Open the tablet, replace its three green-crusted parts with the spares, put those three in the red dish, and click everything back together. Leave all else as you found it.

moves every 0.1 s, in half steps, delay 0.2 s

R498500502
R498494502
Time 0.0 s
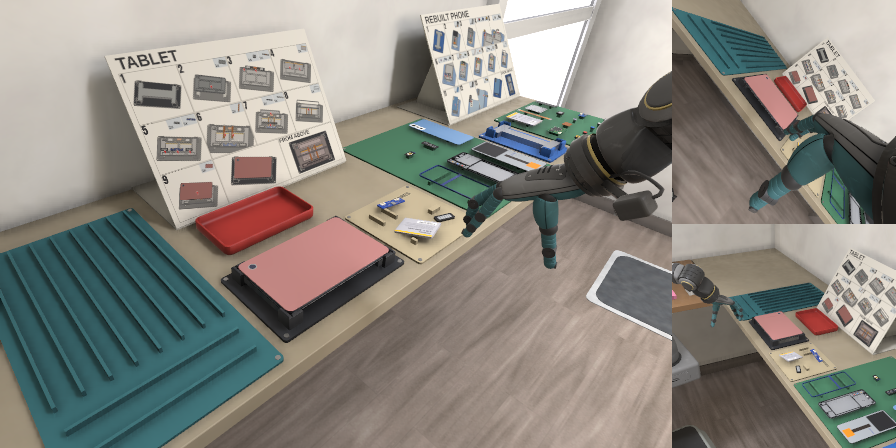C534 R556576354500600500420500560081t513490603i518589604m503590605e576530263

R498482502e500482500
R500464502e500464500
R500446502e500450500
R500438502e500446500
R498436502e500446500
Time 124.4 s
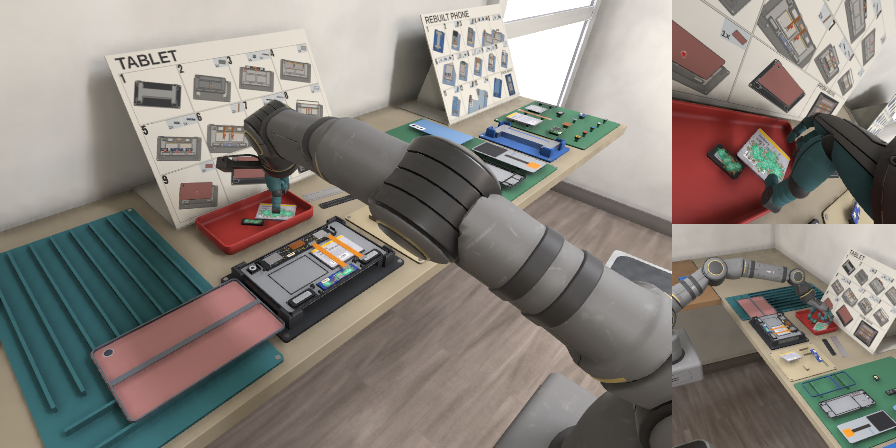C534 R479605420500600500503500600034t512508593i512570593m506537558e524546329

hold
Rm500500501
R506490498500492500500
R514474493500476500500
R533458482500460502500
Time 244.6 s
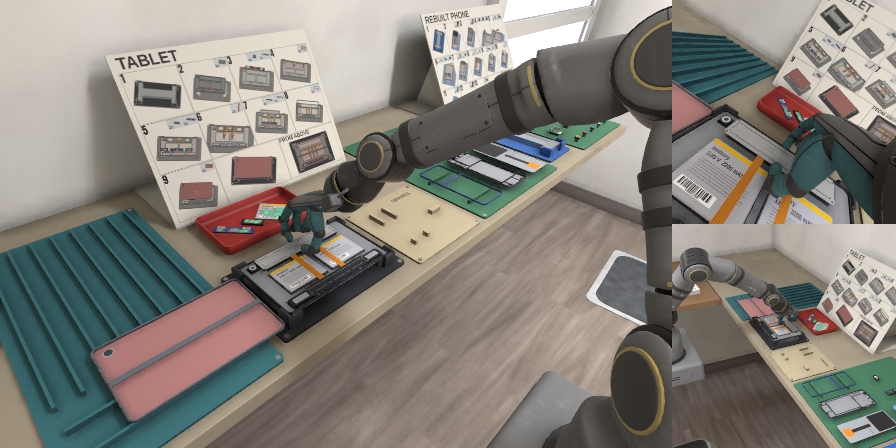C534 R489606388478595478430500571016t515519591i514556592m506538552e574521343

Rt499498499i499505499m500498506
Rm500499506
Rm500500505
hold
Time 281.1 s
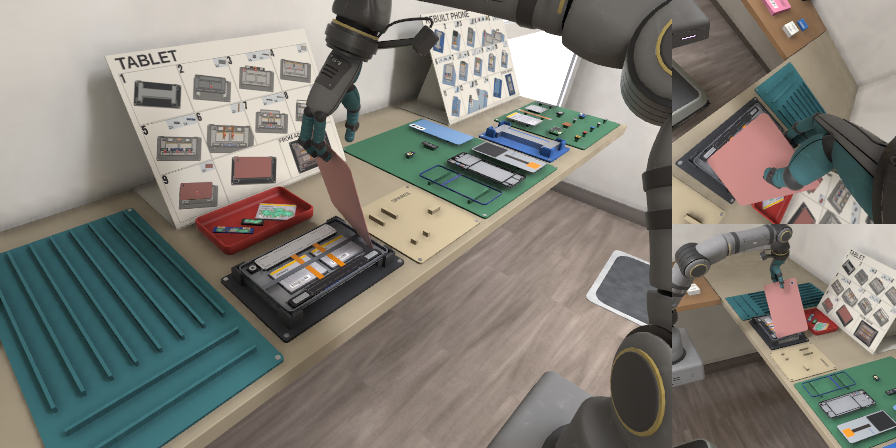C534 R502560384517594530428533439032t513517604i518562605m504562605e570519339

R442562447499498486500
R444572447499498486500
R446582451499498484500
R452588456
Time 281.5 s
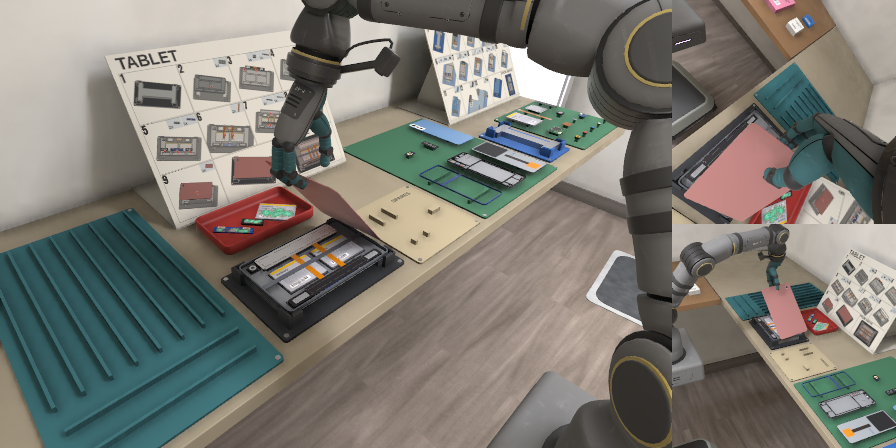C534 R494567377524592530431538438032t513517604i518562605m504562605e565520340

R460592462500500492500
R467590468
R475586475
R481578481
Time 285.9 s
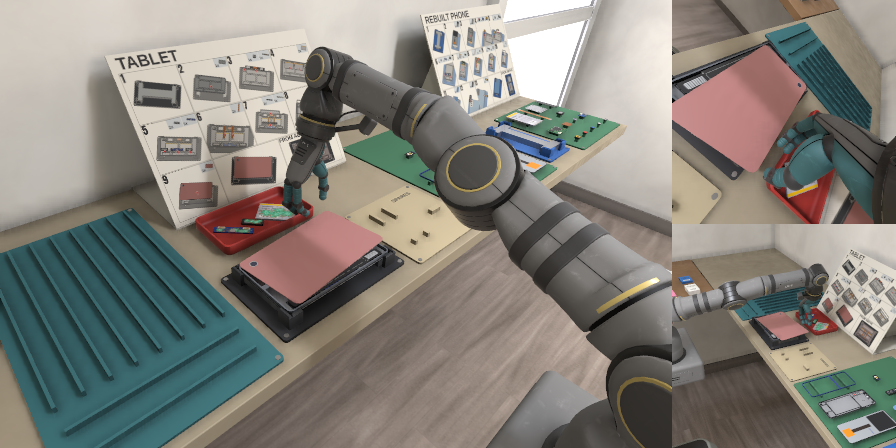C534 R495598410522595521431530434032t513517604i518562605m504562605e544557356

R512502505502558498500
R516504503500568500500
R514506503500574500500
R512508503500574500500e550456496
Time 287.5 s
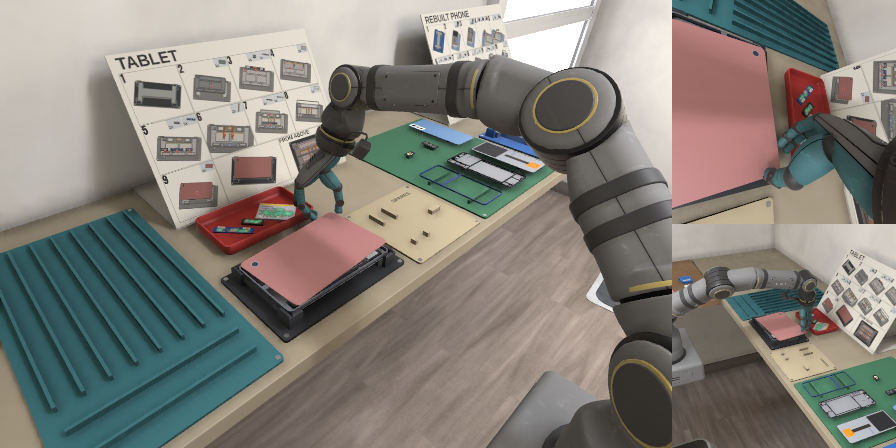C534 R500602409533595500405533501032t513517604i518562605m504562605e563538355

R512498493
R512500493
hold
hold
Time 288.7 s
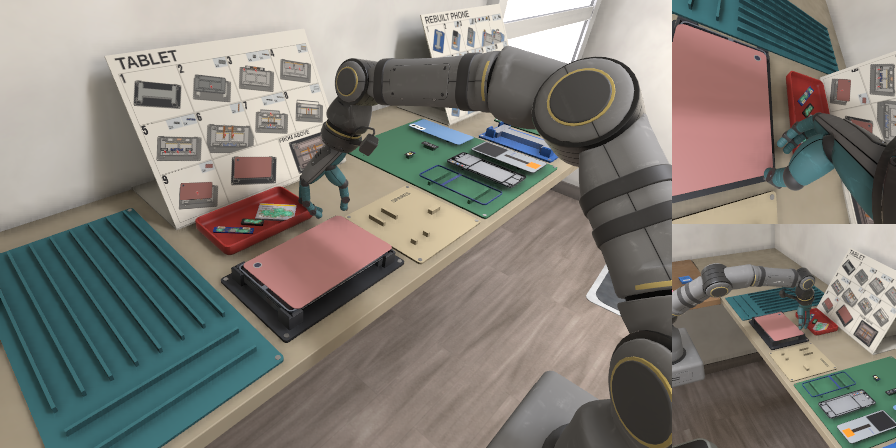C534 R502598407533595500405533501032t513517604i518562605m504562605e565535354

hold
hold
R510496492500486510500
R523494483499472520500
R537492474496456532500
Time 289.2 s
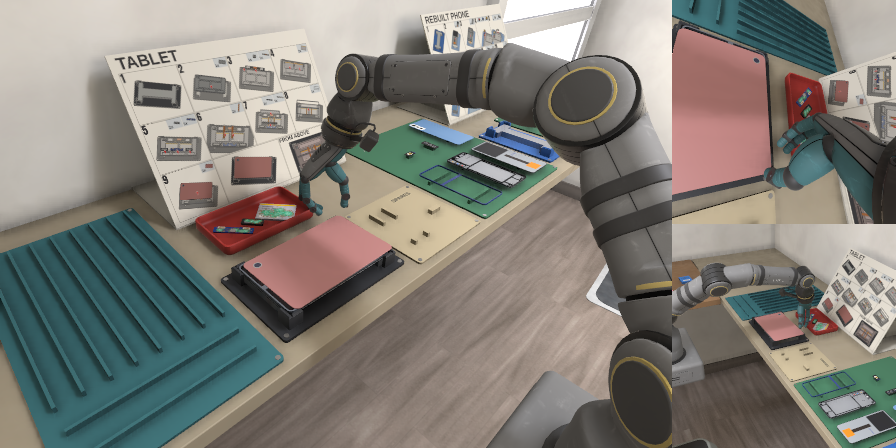C534 R502598407532595500405532500032t513517604i518562605m504562605e565535354

R548494468494448540500
R554498465488442543500
R558500463484440543500
R556504465480440543500
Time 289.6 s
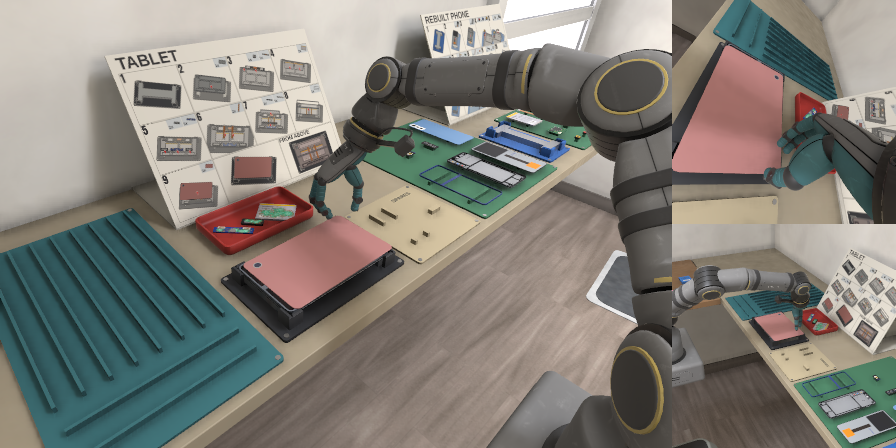C534 R508597403515599504404515476032t513517604i518562605m504562605e575533354

R551506470478440541500
R541512478476446535500
R531516485479452529500
R516520491483468519500
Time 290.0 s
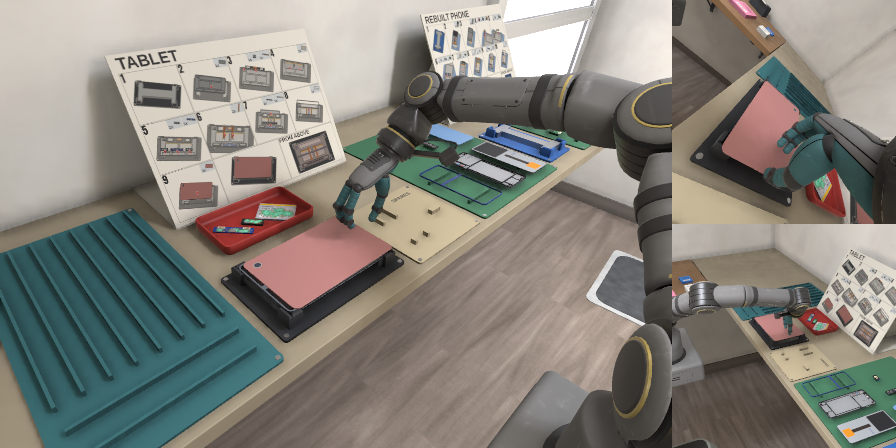C534 R517598397489599492420486442032t513517604i518562605m504562605e589542358

R506522494
R500520496
R496516496
R494510494
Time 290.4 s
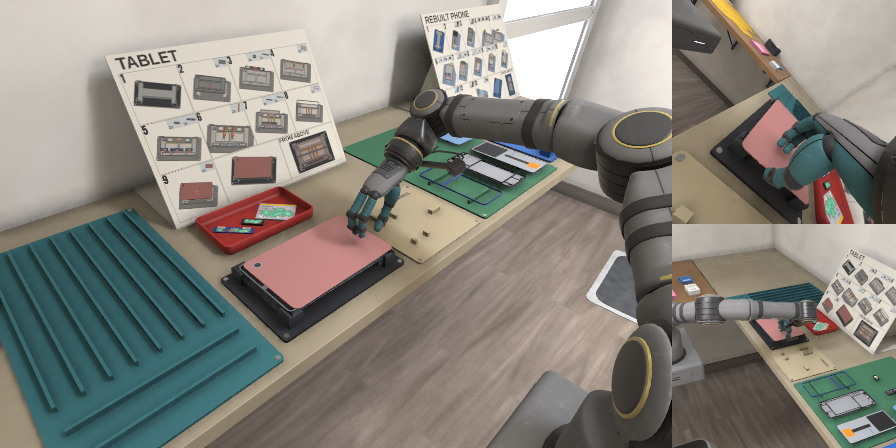C534 R519601395482597483430476433032t513517604i518562605m504562605e589549361

R492504494
R492502492
R492500492e504502500
R494500492e504502500
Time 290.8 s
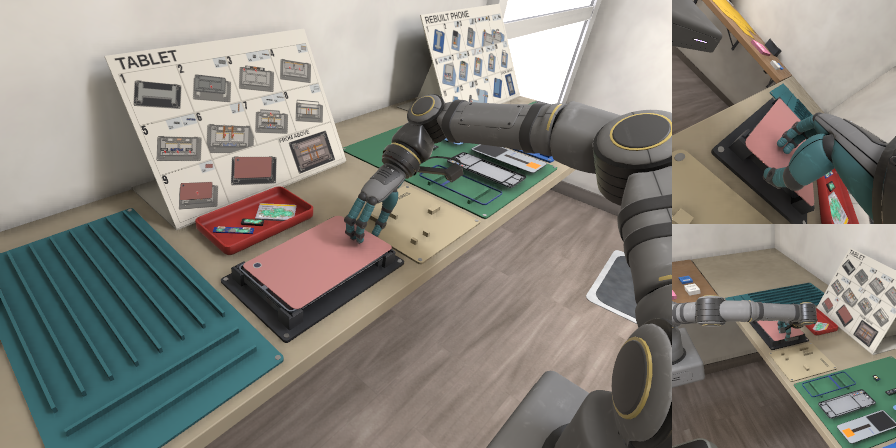C534 R518602394482597483430475433032t513517604i518562605m504562605e589550361

R494498492e504502500
hold
hold
R502496502
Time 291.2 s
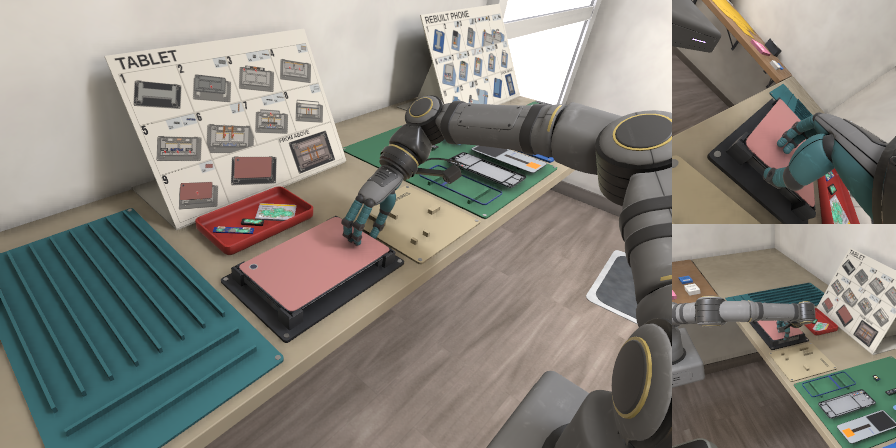C534 R517602393482597483430476433032t513517604i518562605m504562605e589550361

R504494504
R504486504
R502480502
R500482500
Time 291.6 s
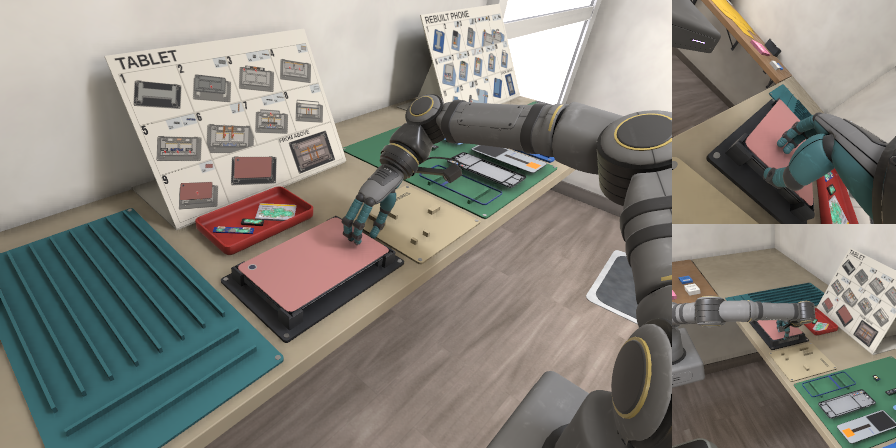C534 R517602393482597483430475433032t513517604i518562605m504562605e589549361

R500488500
hold
hold
hold
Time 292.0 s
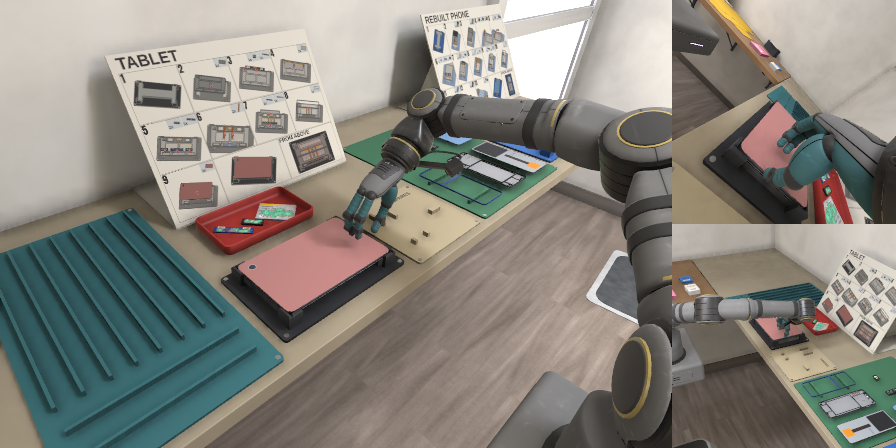C534 R517599393482597483430475433032t513517604i518562605m504562605e589549360

R488492493506500494500
R475486485513500489500
R455486472519498481500
R444490463521500477500
R436498459523500475500
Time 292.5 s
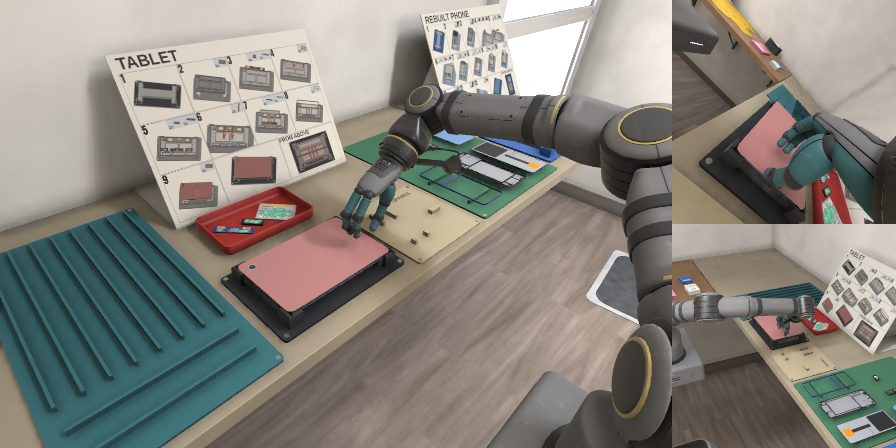C534 R515598392486598487429481432032t513517604i518562605m504562605e587545359

R438502461523500477500
R450510468523500479500
R463516476519500481500
R479520487515500487500
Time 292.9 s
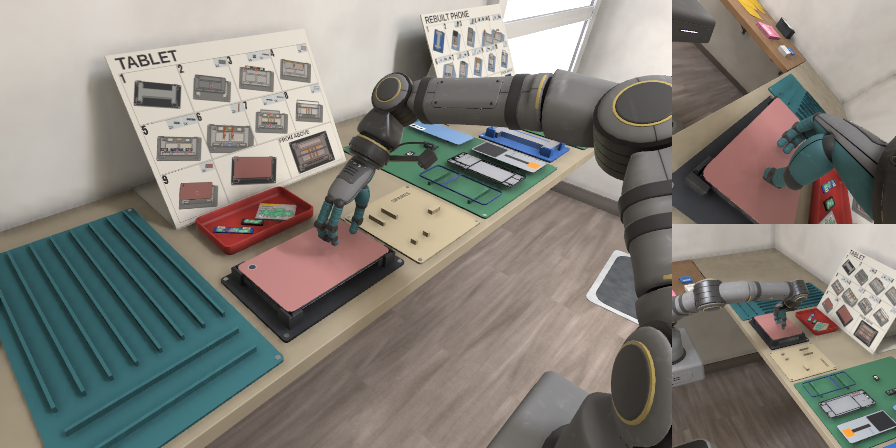C534 R506598387499600498428498431032t513517604i518562605m504562605e582539357

R488520493
R496520498
R500522500
R500524502
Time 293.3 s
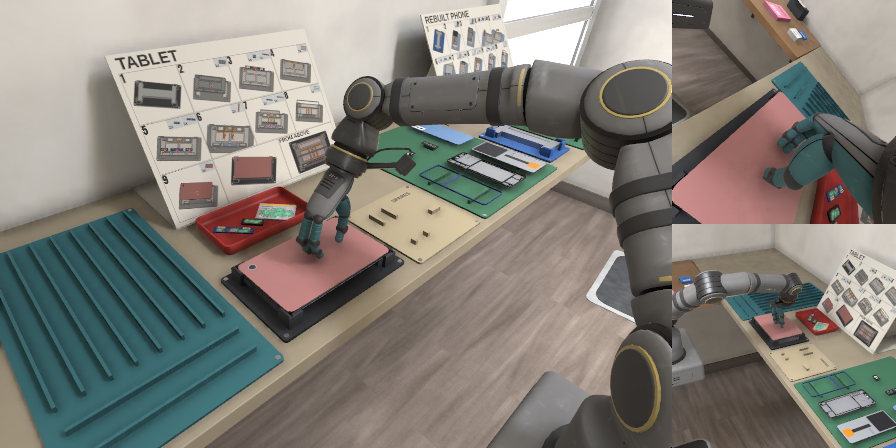C534 R502601384507599507428510431032t513517604i518562605m504562605e577536355

R502528502i500501501
R502528504
R504526504i500503502
R504516506i500505503m500505502
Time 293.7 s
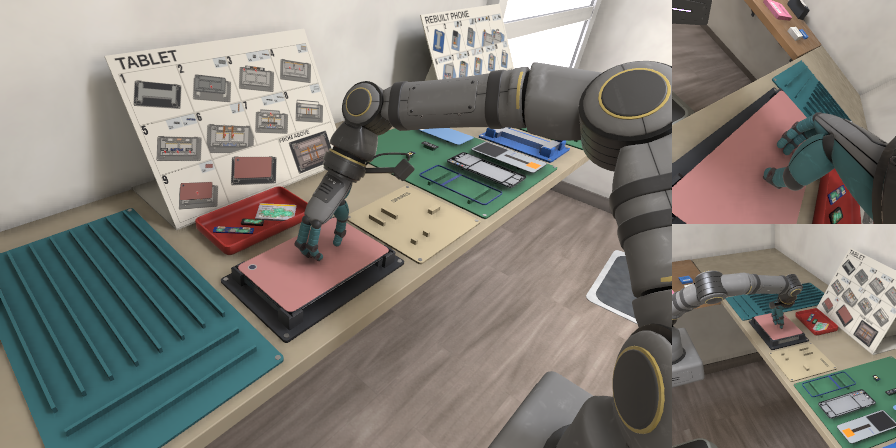C534 R501602383506600507428509431029t513517604i518559604m504559604e577536356

R506506506
R508504502i501506503m500506502
R510506498i501506502
R510508492i501506501
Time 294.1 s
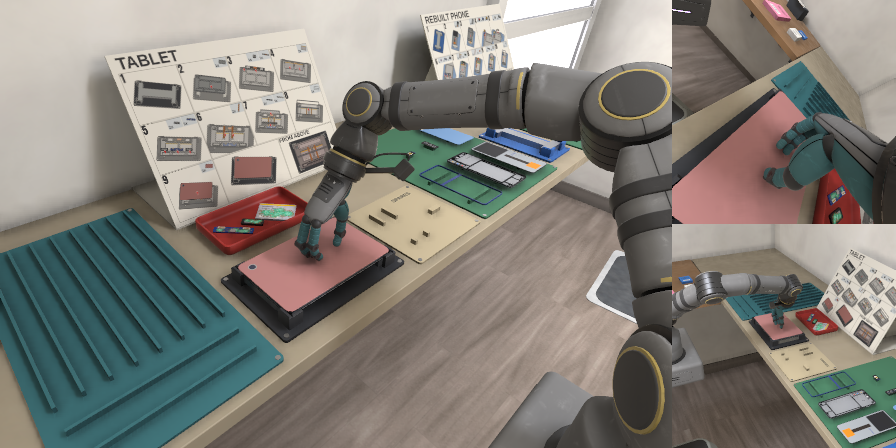C534 R501601383506600507428509431031t513517604i517559605m504561605e577536356

R512508491
R510502492500498498500
R506494494m499500500
R504478496i502505500
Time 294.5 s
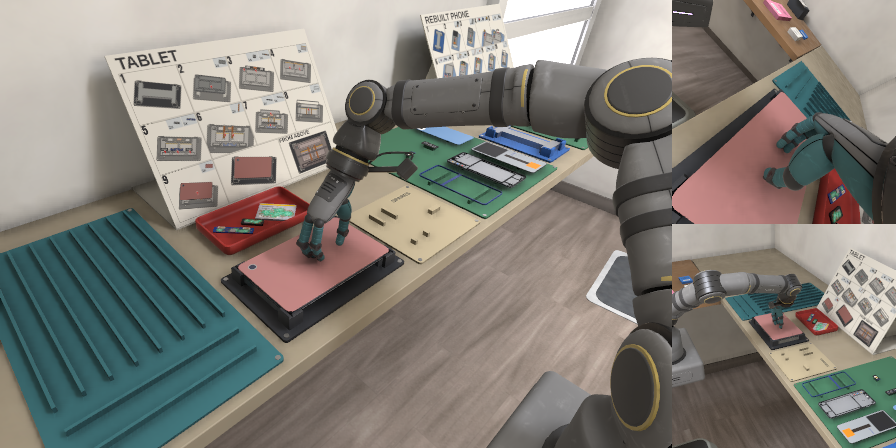C534 R502601383507600507428510431033t513517604i517561606m504564606e578535355

R502464498m500498500
R500466500i500498499
Ri499496499m501498499
hold
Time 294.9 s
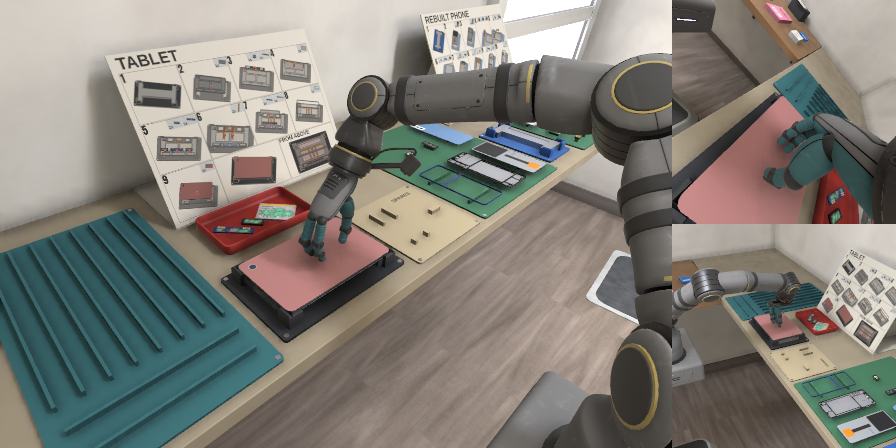C534 R503597382507599507429510431035t513517604i519566606m503563606e578533354

hold
Ri500499500
hold
R502490500500506500500t500493500i500506500m500507500
R502472498498518502500t500488500i500512500m500512500
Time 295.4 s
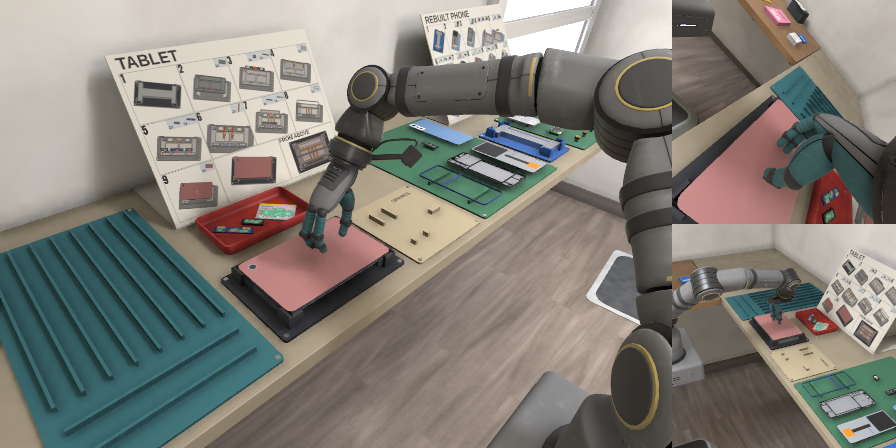C534 R503596382507599507429510431032t513517604i518562605m504562605e578533353

R507452486496532504500t500483500i500516500m500517500
R514438469496542506500t500482500i500518500m500518500e544450450
R523436447496548508500t500486500
R532442423496552508500
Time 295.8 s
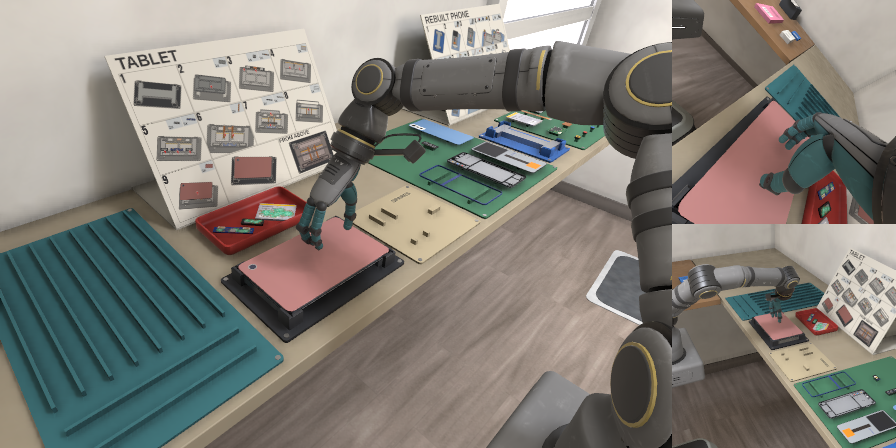C534 R504591381507600505421509439059t513504604i518576606m504576605e582528349

R538458410496552508500
R536476410496552506500
R534492422496550506500
R527500437496544504500
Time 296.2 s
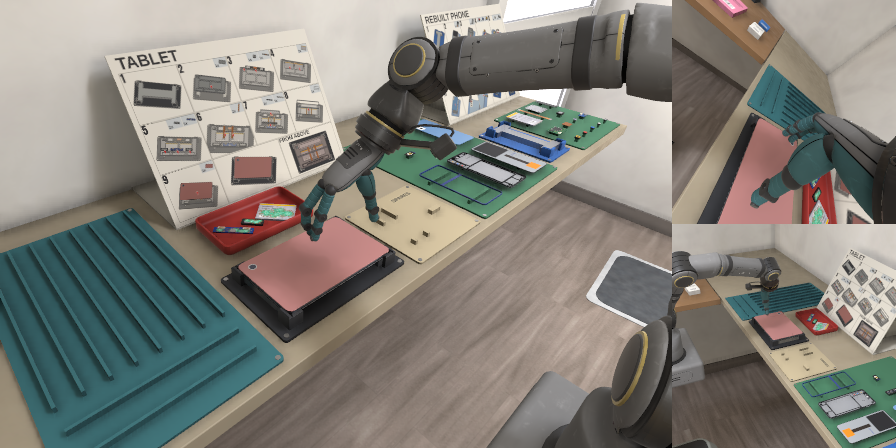C534 R509581368503600503406503465080t512493604i518585605m504585605e592515330

R520504455496534504500
hold
hold
hold
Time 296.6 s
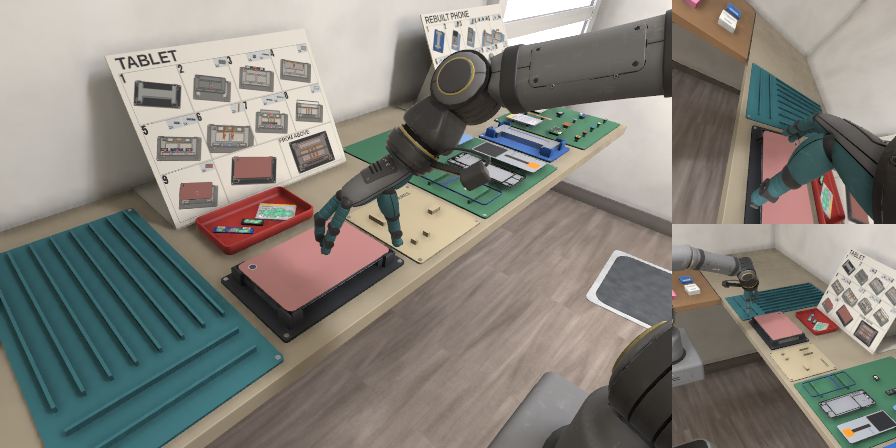C534 R513581358500600501401500488080t512493604i518585605m504585605e598512317

hold
hold
hold
hold
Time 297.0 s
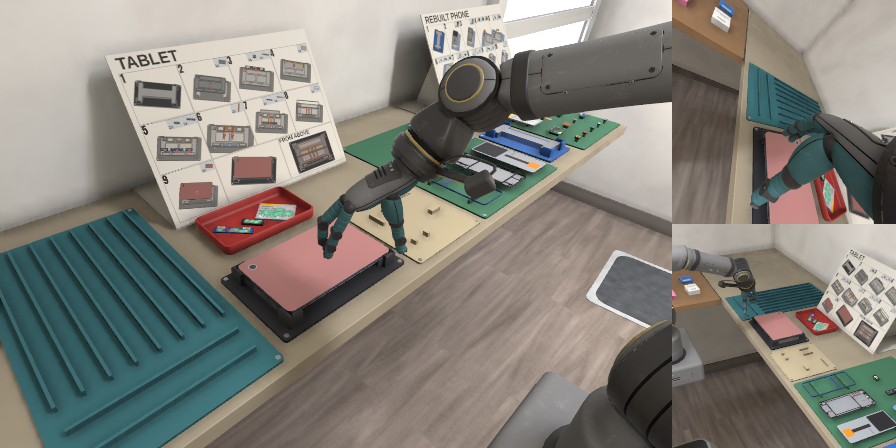C534 R513581357500600500401500490080t512493604i518585605m504585605e598512317

hold
hold
hold
hold
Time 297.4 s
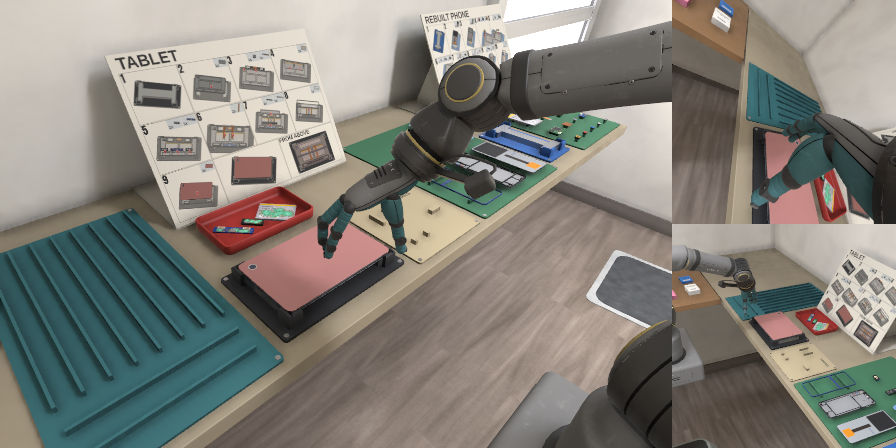C534 R513581357500600500401500490080t512493604i518585605m504585605e598512317

hold
hold
hold
hold
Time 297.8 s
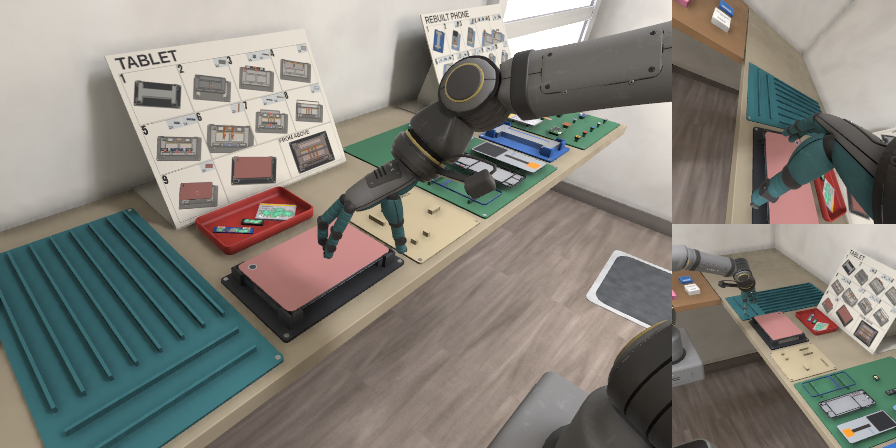C534 R513581357500600500401500490080t512493604i518585605m504585605e598512317

done
